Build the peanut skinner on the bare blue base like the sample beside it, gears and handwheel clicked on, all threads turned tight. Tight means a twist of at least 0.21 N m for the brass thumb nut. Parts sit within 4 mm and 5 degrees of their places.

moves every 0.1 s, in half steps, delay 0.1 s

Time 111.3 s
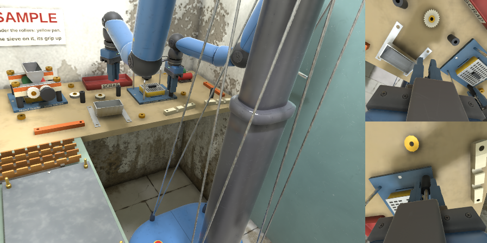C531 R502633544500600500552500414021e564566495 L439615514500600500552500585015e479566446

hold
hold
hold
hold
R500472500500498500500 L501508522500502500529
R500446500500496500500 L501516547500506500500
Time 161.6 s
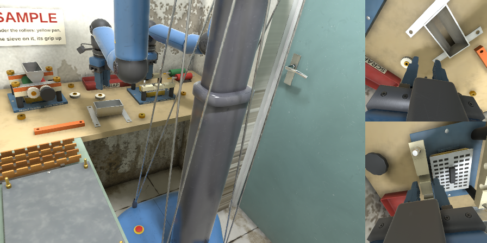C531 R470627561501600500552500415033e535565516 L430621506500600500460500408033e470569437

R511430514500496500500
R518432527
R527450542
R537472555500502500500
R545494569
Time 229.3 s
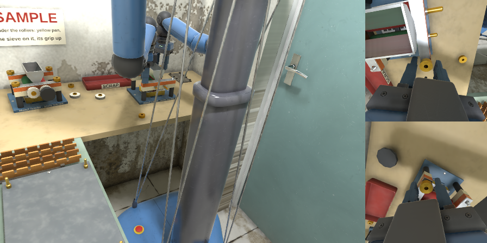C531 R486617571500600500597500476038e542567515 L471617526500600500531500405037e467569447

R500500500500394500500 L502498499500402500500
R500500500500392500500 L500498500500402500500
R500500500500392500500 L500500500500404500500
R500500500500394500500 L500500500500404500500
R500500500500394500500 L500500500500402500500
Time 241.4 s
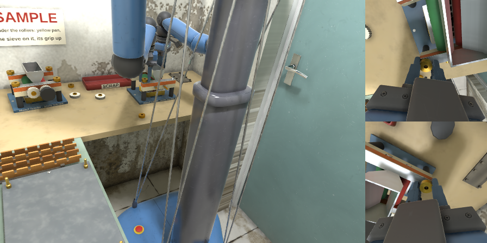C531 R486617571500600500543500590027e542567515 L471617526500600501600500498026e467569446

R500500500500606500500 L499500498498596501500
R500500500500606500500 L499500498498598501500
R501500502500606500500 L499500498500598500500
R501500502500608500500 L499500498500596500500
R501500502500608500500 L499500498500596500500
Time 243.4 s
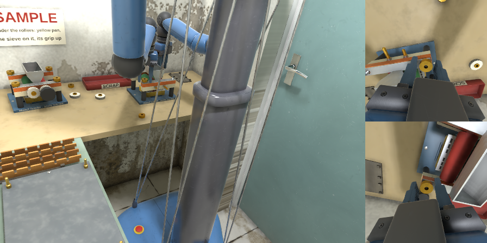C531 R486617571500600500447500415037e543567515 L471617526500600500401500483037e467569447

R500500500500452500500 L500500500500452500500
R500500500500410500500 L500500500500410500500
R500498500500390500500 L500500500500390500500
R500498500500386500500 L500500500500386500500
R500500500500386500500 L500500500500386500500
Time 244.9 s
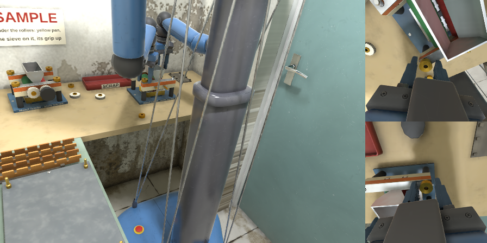C531 R486617571500600500573500568037e542567515 L471617526500600500599501490037e467569446

R500500500500388500500 L500500500500386500500
R502498499500386500500 L500500500502388499500
R502498499500386500500 L500500500502388499500
R500500500500388500500 L500500500500386500500
R500500500500386500500 L500498500500386500500
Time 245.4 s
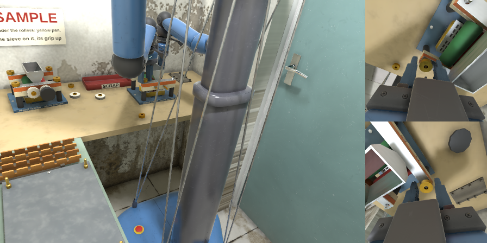C531 R486617571500600500474500597037e542567515 L471617526500600500555500583037e467569446

R500500500500386500500 L500498500500386500500
R500500500501386502500 L500500500500386500500
R500500500501386502500 L500500500502386499500
R500498500500394500484 L499500498502394499484
R499498498500436500500 L500500497500436500500
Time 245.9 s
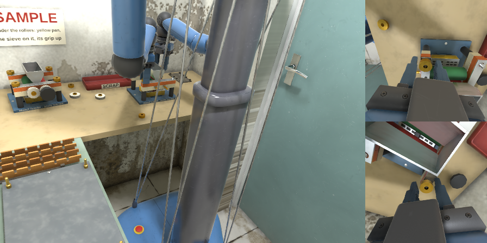C531 R486617571500600500402500522037e543567515 L471617526500600500452500587037e467569447

R499500498500480500500 L500500500500480500500
hold
L500500500500500500500
R500500500500500500500
L500500500500500500493
R500500500500500500492 L500500500500500500504
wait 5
R500500500500548500500 L500500500500548500500
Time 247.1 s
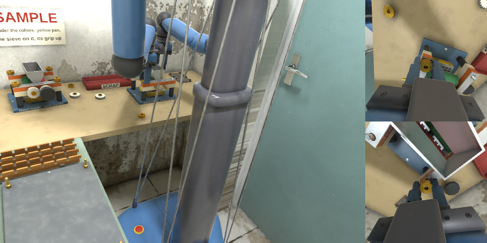C531 R486617571500600500400500504027e542567515 L471617526500600500436500577026e467569446

R500500500500596500500 L500500500500596500500
R500500500500612500500 L500500500500612500500
R500500500500614500500 L500500500500614500500
R500500500500614500500 L500500500500614500500
R500500500500612500500 L502500499500614500500
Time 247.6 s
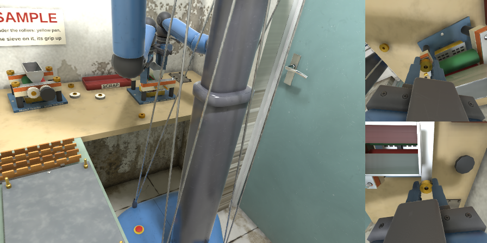C531 R486617571500600500441500581027e542567515 L471617526500600500522500598026e467569446

R500500500500612500500 L502500499500612500500
R500500500500614500500 L502500499500612500500
R500500500500614500500 L502500499500614500500
R500500500500614500500 L502500499500614500500
R500500500500614500500 L499500498500614500500
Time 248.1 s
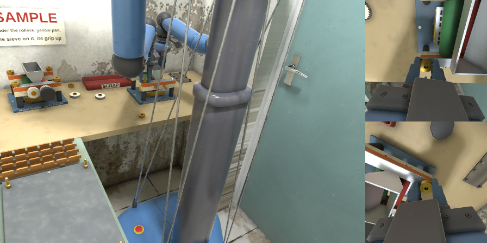C531 R486617571500600500545500589027e542567515 L471617526500600500597500526026e467569447

R500500500500612500500 L499500498500614500500
R500500500500612500500 L499500498500614500500
R500500500500614500500 L499500498500614500500
R500500500500614500500 L499500498500612500500
R500500500500614500500 L499500498500612500500
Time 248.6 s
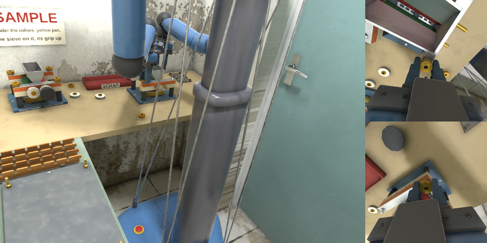C531 R486617571500600500600500502027e542567515 L471618526500600500568500426026e467569447

R500500500500614500500 L499500498500614500500
R500500500500614500500 L499500498500614500500
R500500500500614500500 L499500498500614500500
R500500500500614500500 L499500498500614500500
R500500500500614500500 L498500501500614500500
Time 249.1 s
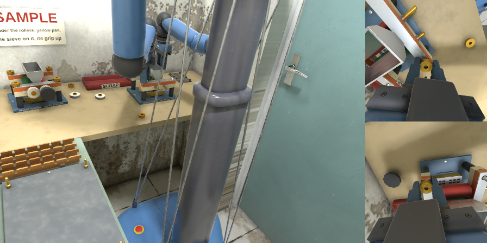C531 R486618571500600500548500412027e542567515 L471618526500600500466500406026e467569447

R500500500500614500500 L498500501500614500500
R500500500500612500500 L498500501500612500500
R500500500500604500510 L498500501500604500511
R500500500500566500500 L498500501500566500500
hold
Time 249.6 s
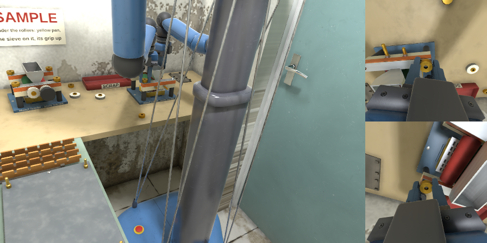C531 R486618571500600500451500413027e542567515 L471618526500600500402500479026e467569447

R500500500500504500500
L500500500500500500500
hold
R500498500500490500500 L502498499500492500500
R500498500500450500500 L502498499500452500500
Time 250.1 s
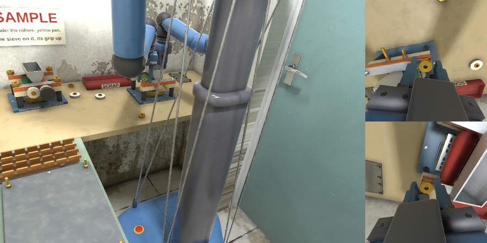C531 R486618571500600500448500415037e542567515 L471618526500600500402500483037e467569447

R500500500500408500500 L500500500500408500500
R500500500500392500500 L500500500500390500500
R500500500500388500500 L500500500501388502500
R502500499500386500500 L500500500501386502500
R502500499500386500500 L500500500500386500500
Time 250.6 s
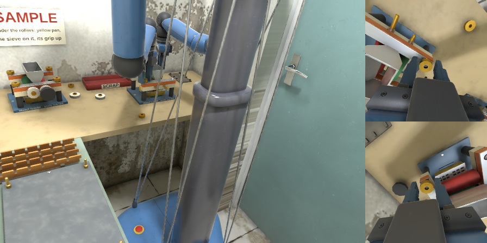C531 R486618571500600500535500406037e542567515 L471618526500600500453500412037e467569447

R500498500500386500500 L500498500500388500500
R500498500500388500500 L500498500500388500500
R500500500500388500500 L500500500500386500500
R500500500500386500500 L500500500500386500500
R500500500500386500500 L500500500500386500500
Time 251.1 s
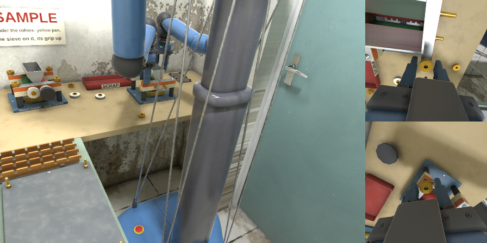C531 R486618571500600500599500487037e542567515 L471618526500600500556500417037e467569447

R500500500500386500500 L500500500500386500500
R500500500500388500500 L500500500500388500500
R500498500500388500500 L500498500500388500500
R500498500500386500500 L502498499500386500500
R500500500500386500500 L502500499500386500500
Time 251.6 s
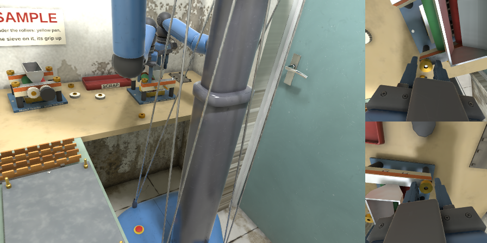C531 R486618571500600500557500582037e543567515 L471618526500600500599500511037e467569447

R500500500500386500500 L500500500500386500500
R500498500500386500500 L500500500500386500500
R500498500502388499500 L500500500500388500500
R500500500502388499500 L500500500500388500500
R500500497500386500500 L499500498501386502500
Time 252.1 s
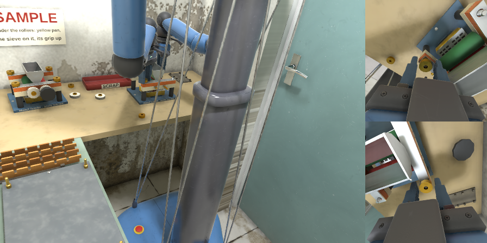C531 R486617571500600500454500589037e542567515 L471618526500600500536500593037e467569447

R499500498500386500500 L500500500501386502500
R500500500500388500500 L502498499502388499500
R500500500500396500482 L500498500502396499481
R500500500500434500500 L500500500500434500500
R500500500500478500500 L500500500
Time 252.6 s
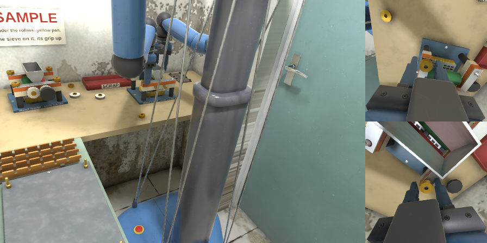C531 R486618571500600500400500508037e542567515 L471618526500600500439500580037e467569446

hold
L500500500500500500500
hold
hold
hold
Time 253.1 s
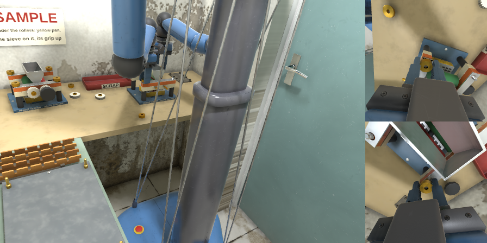C531 R486618571500600500400500503027e542567515 L471618526500600500436500577026e467569446

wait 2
R502498499500544500500 L500498500500548500490
R502498499500590500500 L500498500500594500500
R500498500500604500500 L500498500500610500500
R500498500500606500500 L500500500500612500500
R500498500500606500500 L500500500500610500500
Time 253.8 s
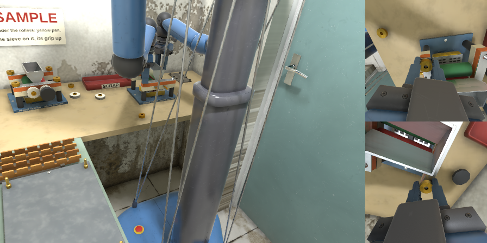C531 R486618571500600500416500554027e542567515 L471618526500600500488500599026e467569446

R500498500500606500500 L500500500500610500500
R500498500500604500500 L500500500500612500500
R500498500500604500500 L500500500500612500500
R500498500500606500500 L500500500500612500500
R500498500500606500500 L500500500500612500500
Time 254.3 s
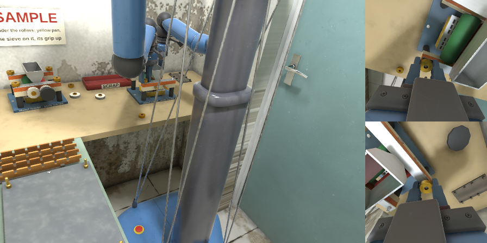C531 R486618571500600500501500600027e542567515 L471618526500600500581500558026e467569447

R500498500500606500500 L500500500500610500500
R500498500500606500500 L500500500500610500500
R500500500500606500500 L500500500500612500500
R500500500500604500500 L500500500500612500500
R500500500500604500500 L500500500500610500500
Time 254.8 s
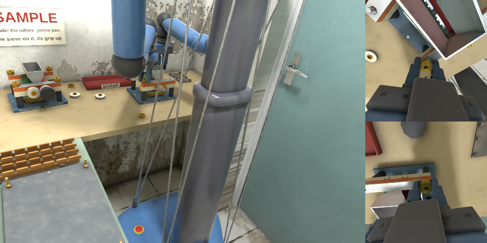C531 R486618571500600500586500551027e542567515 L471618526500600500590500457026e467569447

R501500502500606500500 L500500500500610500500
R501500502500606500500 L500500500500612500500
R501500502500602500500 L500500500500608500500
R501500502500588500490 L500500500500592500500
R501498502500574500500 L500500500500574500500
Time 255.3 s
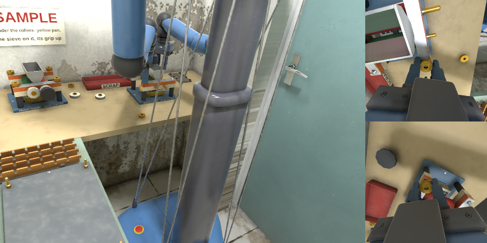C531 R486618571500600500590500455027e542567515 L471618526500600500507500400026e467569447

R501498502500568500500 L500500500500566500500
R501498502500566500500 L500498500500566500500
R501498502500566500500 L500498500500566500500
R500498500500562500500 L500498500500562500500
R500498500500538500500 L500498500500540500500
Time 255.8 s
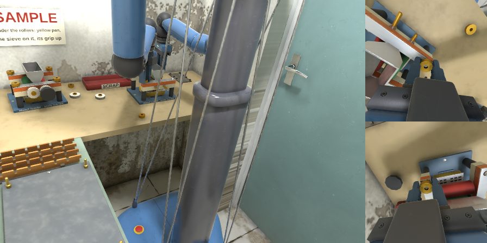C531 R486618571500600500544500410027e542567515 L471618526500600500444500417026e467569447

R500500500500514500500
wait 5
L502498499
hold
hold
R500500500500526500500 L502498499500530500500
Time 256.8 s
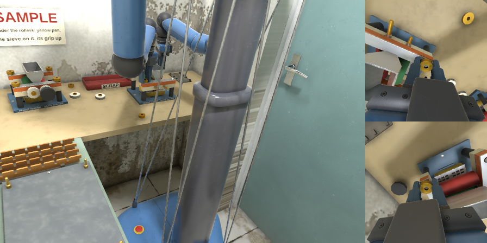C531 R486618571500600500528500404026e542567515 L471618526500600500432500427026e467569447

R500500500500550500500 L502498499500552500500
R500500500500538500500 L500498500500538500500
hold
hold
R500500500500504500514 L500498500500500500513
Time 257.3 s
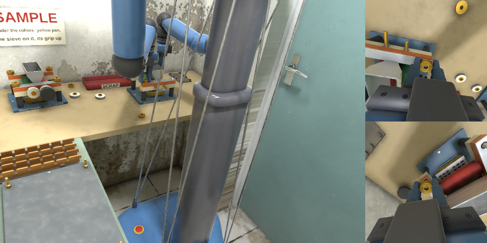C531 R486618571500600500506500400027e542567515 L471618526500600500416500446026e467569447

hold
hold
hold
hold
hold
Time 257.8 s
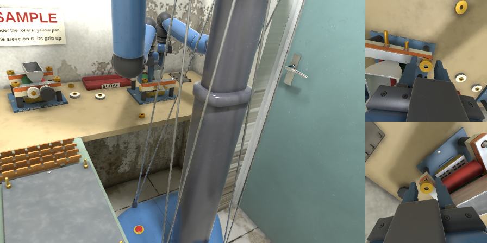C531 R486618571500600500504500400041e542567515 L471618526500600500416500446039e467569447

hold
R500498500
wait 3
R502478499 L493478500500492500500
R503460498500496500500 L484460502500480500506
R505466496500478500500 L462466506500460500500
R509480496500458500500 L439482512500440500500
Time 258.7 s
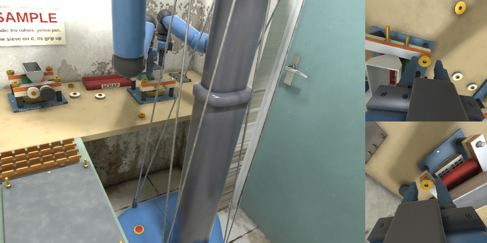C531 R486613571500600500505500400041e542567515 L469613526500600500420500440039e467569447

R509486496500440500500 L429496516500428500500
R511490494500428500500 L427506516500422500500
R511492494500424500500 L428512515500420500500
R511496494500424500500 L431514515500418503500
R514498495500424500500 L434514513500418503500
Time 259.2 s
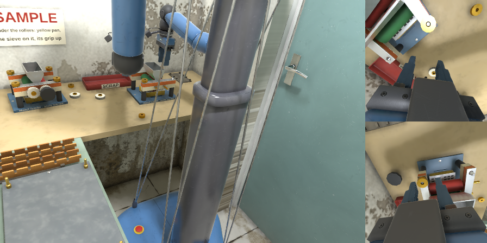C531 R489609569500600500559500419041e544567514 L450613530501600500476500403045e465569452

R514498495500424500500 L437512513500420500500
R511498494500424500500 L437512513500420500500
R511500494500422500500 L437512513501420502500
R511504494500422500500 L437512513501420502500
R511504494502424499500 L437512513500418500500
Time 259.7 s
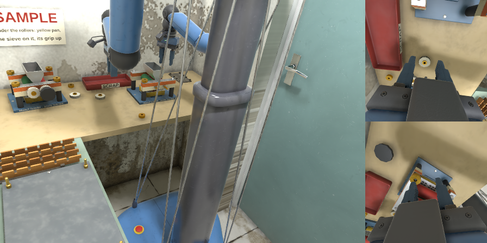C531 R492609568499600500598501481041e546568512 L432616533500600500552500415045e460568459

R511504494502424499500 L437512513500418500500
R511504494500422500500 L437512513498420501500
R511506494500422500500 L437514513498420501500
R509510496500424500500 L433514514501418502500
R509512496499426498500 L430514513501420502500
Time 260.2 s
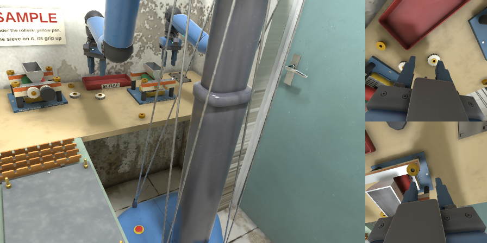C531 R495610566500600500585500552041e549568509 L414620537500600500597500477045e453565467

R509514496500430500500 L428514515500420500500
R509518496500446500500 L424516516500418500500
R506524495500464500500 L422520517501420502500
R505534496500482500500 L422532517501426502500
R506540498 L427542516500434500500
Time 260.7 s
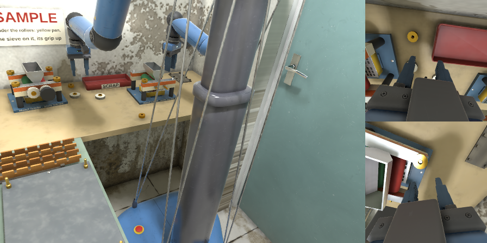C531 R497615565500600500544500590041e551569507 L394625541500600500585500552045e441559477

R504526499 L452546509500454500500
R502508499 L478544504501474502500
L496528501
L500508500
L500498500500500500500
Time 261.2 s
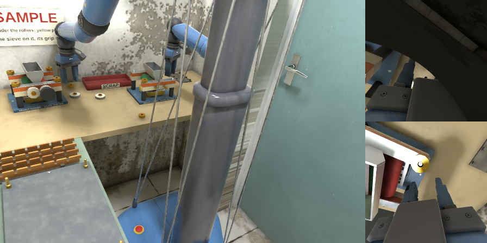C531 R498621565500600500542500591041e552569506 L382637543500600500560500580045e431551486

hold
hold
hold
hold
R500500500 L503500500
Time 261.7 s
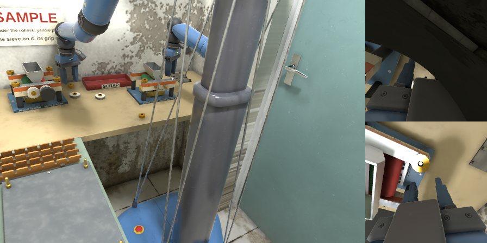C531 R498621565500600500542500591041e552569506 L382636543500600500560500580045e430550486

hold
hold
hold
L500514500
L500526500
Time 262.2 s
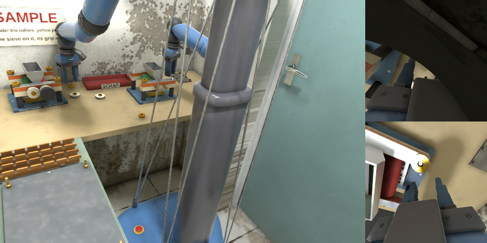C531 R498621565500600500542500591041e552569506 L382637543500600500560500580045e430550486

L500526500
L500522500
L500514500
hold
hold
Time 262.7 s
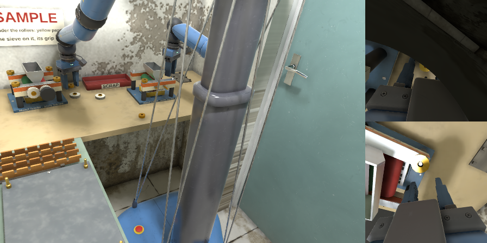C531 R498621565500600500542500591041e552569506 L382643543500600500560500580045e428547489

L500498500501500502460
L500500500500500500460
L502500499500500500460
hold
L502500499500500500460
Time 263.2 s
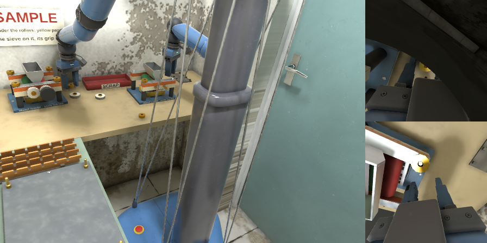C531 R498621565500600500542500591041e552569506 L382643543500600500560500580028e428547489

L500498500500500500471
hold
hold
L500500500
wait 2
R502478493 L503476500500488500500
R504458482500498500506 L506454501500476500500
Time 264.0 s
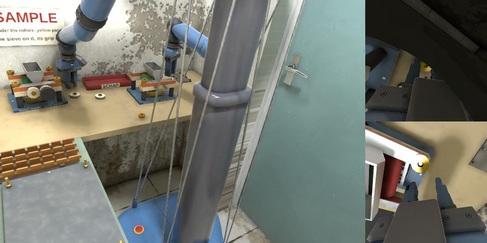C531 R498621565500600500542500591041e552569506 L382642543500600500559500581026e428547489

R507456467500494500500 L517448502500464500500
R511462449500490500500 L528452504500452500500
R515470428500486500500 L542462508500440500500
R518480415500482500500 L551470511499434498500
R521488409500478500500 L555478513499428498500
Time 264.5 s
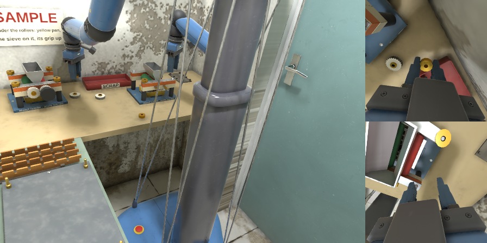C531 R501610551500600500533500594047e558569500 L390630545500600500518500598026e436555483

R521496406500474500500 L558488513500424500500
R519508413499472498500 L561494514500424500500
R516518419497474500500 L562496515500422500500
R515528433498476501500 L567498515500422500500
R511536449500480500500 L571500517502428499500
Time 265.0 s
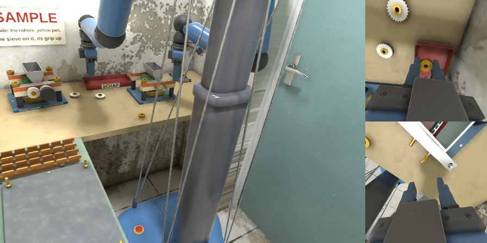C531 R506612527500600500510500600047e574568491 L407627549500600500447500585026e445559480

R508544461500484500500 L565502516502444499500
R505550471498488501500 L553500513500462500500
R504552482498492501500 L529500505500480500500
R501548492 L508500501
R500528497
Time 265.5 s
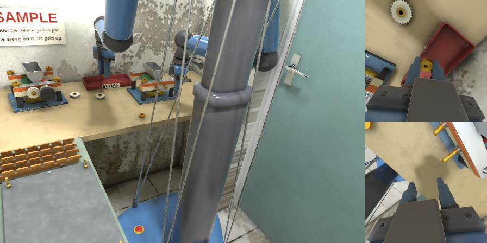C531 R508625519500600500497500600047e583566490 L420627552500600500419500559026e451561479

hold
hold
hold
hold
B496505500
B489513500
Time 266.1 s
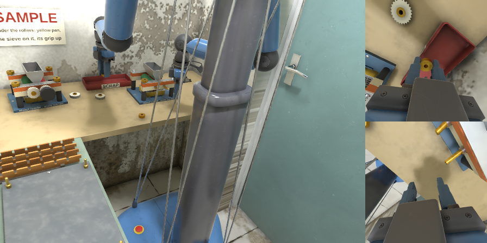C531 R508627518500600500497500600047e583565490 L420627552500600500419500559026e451561479

B482522499
B477529499
B474532500
B474531500
B477527499
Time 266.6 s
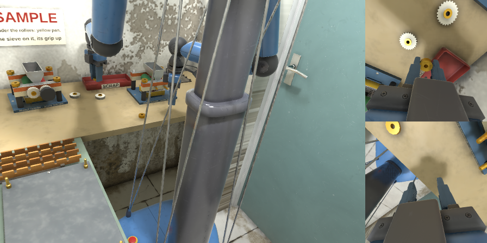C531 R502627501500600500498500600047e578565475 L414627535500600500419500559026e446561464

B483521499
B490512500
hold
hold
R501502504
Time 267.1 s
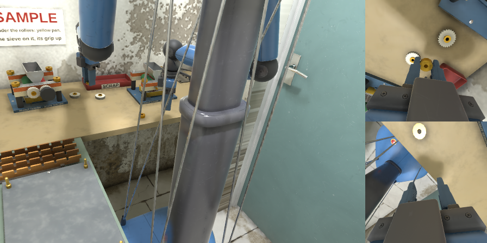C531 R499627491500600501498499600047e574565463 L411627525500600501419500559026e442561452

hold
hold
hold
hold
hold
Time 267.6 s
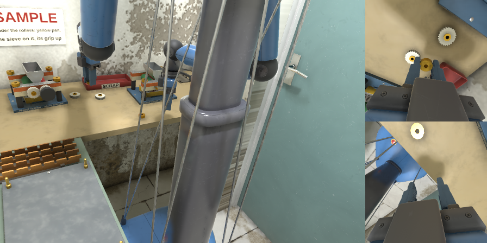C531 R499627492500600500498500600047e574566463 L411627526500600500419500559026e442561452

hold
R476504501500496500500
R447508500500490500500
R423512498500488500500
R410514498499488498500
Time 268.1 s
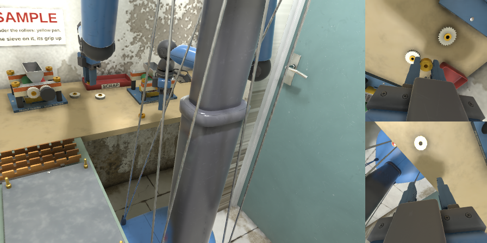C531 R491629492500600500493500600047e569567466 L411627526500600500419500559026e442561452

R419516499499490498500
R437520500500492500500
R463526501
R486528501
R497518500
